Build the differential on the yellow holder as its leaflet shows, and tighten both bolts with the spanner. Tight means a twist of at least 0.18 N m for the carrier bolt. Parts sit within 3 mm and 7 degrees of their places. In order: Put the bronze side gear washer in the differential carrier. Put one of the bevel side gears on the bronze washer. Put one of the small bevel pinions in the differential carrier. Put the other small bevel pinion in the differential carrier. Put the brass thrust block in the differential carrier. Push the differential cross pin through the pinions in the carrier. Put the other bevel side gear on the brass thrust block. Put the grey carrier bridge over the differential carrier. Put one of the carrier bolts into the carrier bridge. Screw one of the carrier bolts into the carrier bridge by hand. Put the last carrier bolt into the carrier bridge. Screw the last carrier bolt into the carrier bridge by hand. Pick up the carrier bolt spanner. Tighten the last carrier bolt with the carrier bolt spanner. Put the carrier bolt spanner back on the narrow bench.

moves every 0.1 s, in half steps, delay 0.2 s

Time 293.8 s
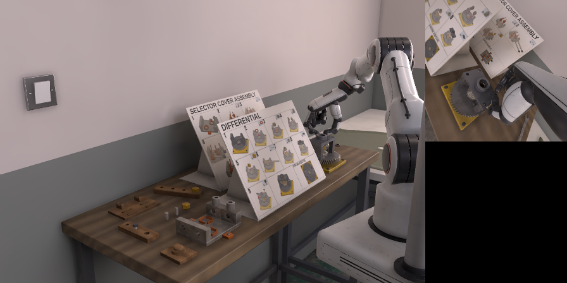C517 R605627670499600501401499517002t525550654i525584657m509563589r485560580l469559573e626540570

R499502497500526500500
R499500497501530498500
R499500497501530498500
R497500496502530501500
R499498497500490500500
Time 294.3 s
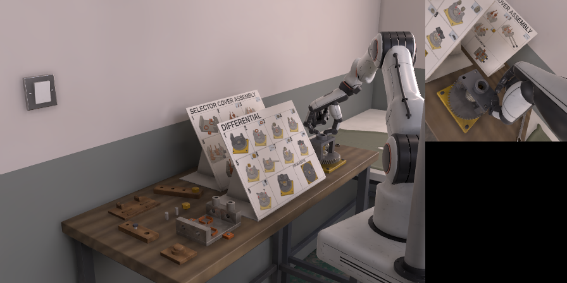C517 R605627671500600500408500539001t524551653i526582657m509563589r485560580l469559573e625533564

Rt501503499i500497498m500501500r500501499
Rt501504498i501495497r500501500
hold
hold
R499498497t500503500i501497499
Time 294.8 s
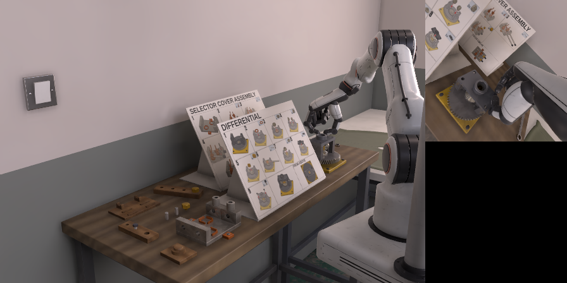C517 R605626671500600500406500535002t525550653i526583657m509564589r486561580l469559573e625534565

Rt500501500i500499500
Rt500499500i500501500
R499498497t500498500i500502500
Rt500497500i500503500
Rt500497500i499503500
Ri499503500m500499505r500498503l501498503
Rt500498501m500498510r500496505l500498505
Rt499498501m500497511r500498509
Rm500500508r500499507l501499507
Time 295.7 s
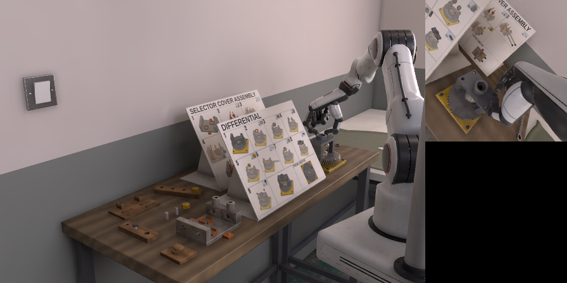C517 R605627671500600500406500535007t525547653i525587657m509563595r486558583l469557575e625534566

Rm500500503r500500506
Rm500501503l501498504
Rr500500502l500500502
hold
hold
Rm499500501r500500501l501500501
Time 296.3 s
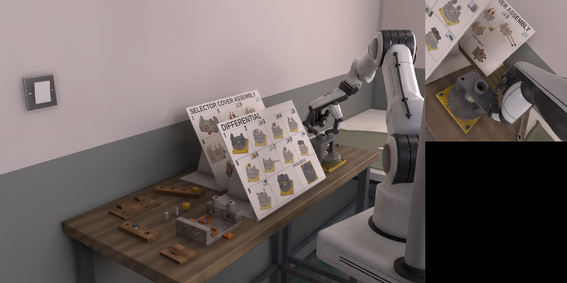C517 R605626671500600500406500535009t524545654i525588657m509562604r486557593l470556584e625534566

R500498496500498500500
Rm500500501
R499498497500498500500m500500501
Rt500500501
R497498496
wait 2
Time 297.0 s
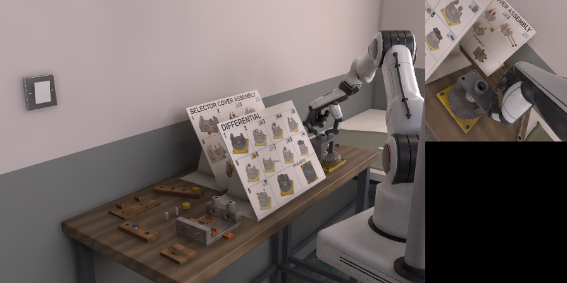C517 R605626671500600500406500534008t524545654i525588657m509562605r486557593l470556584e625534566

R499498497
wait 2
Rt501505500i501495500
Rt500505500
Ri501494500
Rt500498500i501494500
Ri500494500
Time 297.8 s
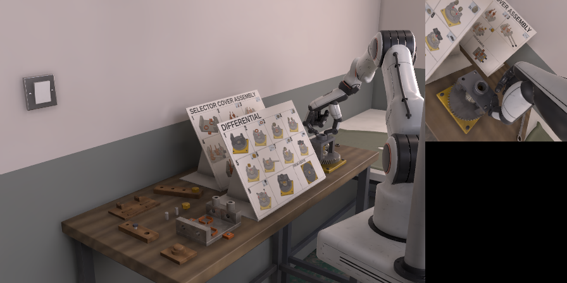C517 R605626670500600500406500534003t525549655i526584657m509562605r486557593l470556584e625534566

Rt500500499i500498498
Rt500504499i500497497m500500497r500500498l500500498
R502500496t500507498i501495496m500500495r500500496l501500496
R499500497r500500496
Rt501507498i502492497m500500495r500500496l501501496
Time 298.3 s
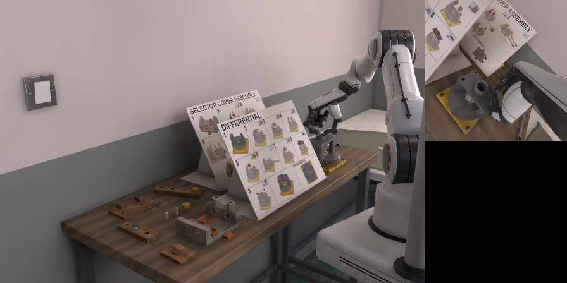C517 R605626670500600500406500534002t524549654i526582657m509562603r486557592l470556583e625534566

R499502497m500500496r500500496l501501496
Ri501492496m500500496r500501496
Rm500500496r500501496l500501497
Rm500500496r500501496l500501497
R499498497m500500496r499501496l500501497
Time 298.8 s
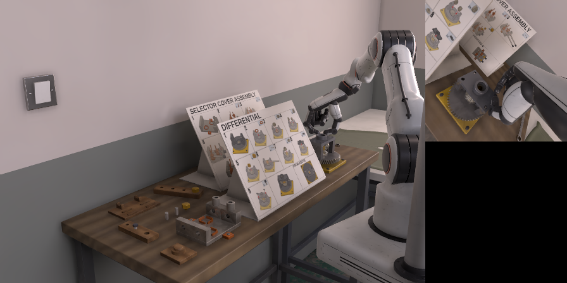C517 R605626671500600500406500534001t525549654i526582657m509562596r486557586l471557577e625534566

Rm500501496r499501497l500501497
Rr499502498
Rm500502498r500502498l500501499
Rr500502499
R499498497t500505498i501494497
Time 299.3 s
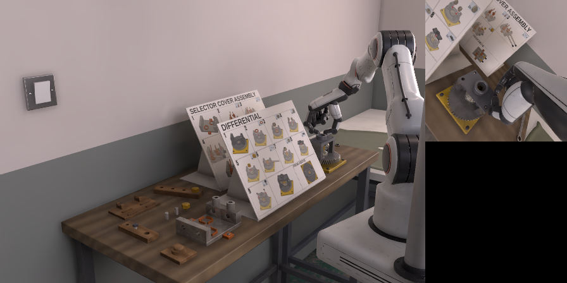C517 R605626671500600500406500534002t525549654i526582657m509564589r486560580l469559572e625534566

Rt500502499i500498499m500499500r499500500
Rt500499500i500501500m500499501r500499500
Rt500498500i500502500
Rt500498500i500503500
Rt500497500
Rt500496500i499503500
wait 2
Ri500501500
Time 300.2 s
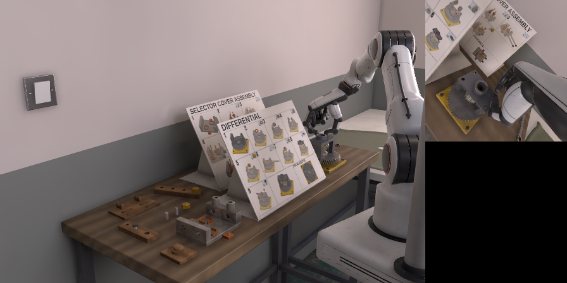C517 R604626671500600500406500534008t524545654i525586657m509563590r486559580l469559572e625535566

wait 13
Rt500501500i500499500
hold
hold
Rt500502500i500501499m500499507r500498506l500499502
Rm500498510r500499505l501497508
Rm500499510r500499504l500498505
Rm500500506r500500503
R499494497l500500502
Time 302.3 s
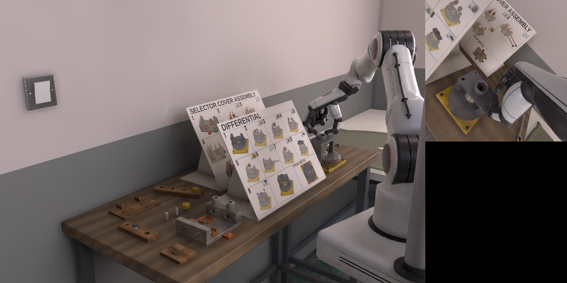C517 R604626671500600500406500534007t524546654i525587657m509561600r486558585l469557578e625535566

R499490497r500500503
R502488496m500500502r500499504l501500502
R502488496r500499504l501500502
R499490497m500500502l501500502
Rm500501502r500500503l500500502
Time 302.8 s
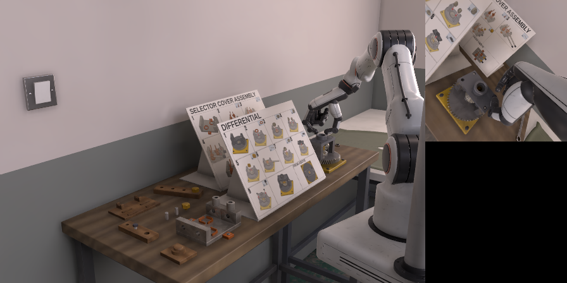C517 R605625671500600500406500534007t524546654i525588657m509561603r486557591l469556581e625534565

R499496497l500500502
hold
Rl501499501
Rl501499501
R500498496500498500500t500502500i500498500
R500500496500490500500i500498499m500500499r500500499
R503502495502480501500i500498500m499500500r499500500
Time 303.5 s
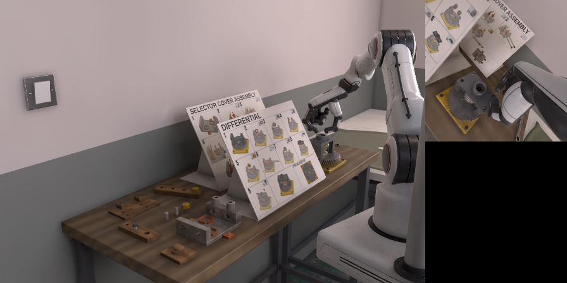C517 R604624671500600500406500533007t524546654i525587657m509562605r486557594l470555584e625534566

R503504495502478501500t500502499i500497499r500501499
R503502495500480500500t500500501i500499500m500500501r500501500
R500500496500488500500t500502500i500498499m500500499r500500499l500500499
Rt500499501i500500501m500500501r500500501l500500501
hold
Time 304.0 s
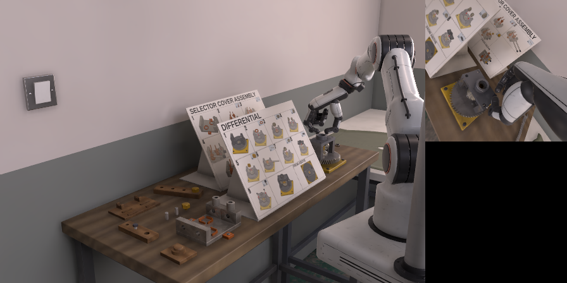C517 R605625670500600501402500517004t525548654i525585656m509562605r486557593l470555584e626539569

Rl500500501
hold
R501500498i500500499
R501504498
R499506497
R498506499
R499506497
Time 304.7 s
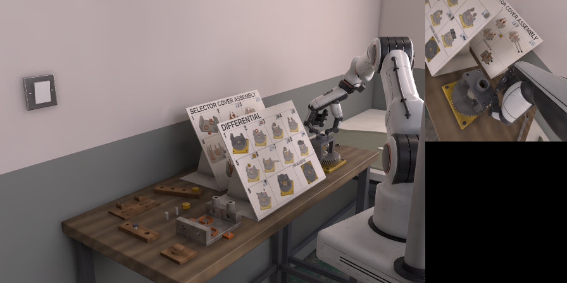C517 R605626670499600501402499517005t524548655i525586656m509562606r486557594l469555585e626539569

R499496497
Ri500500501
hold
R500498496
hold
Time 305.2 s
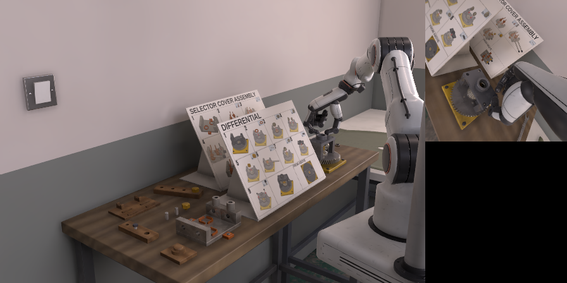C517 R605626670499600501402499517005t525547655i526585656m509562606r486557594l469555585e626539570

Ri499500501
hold
hold
R501498498500498500500
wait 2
Rt500505500i501495500
hold
Rt500505500i501494500
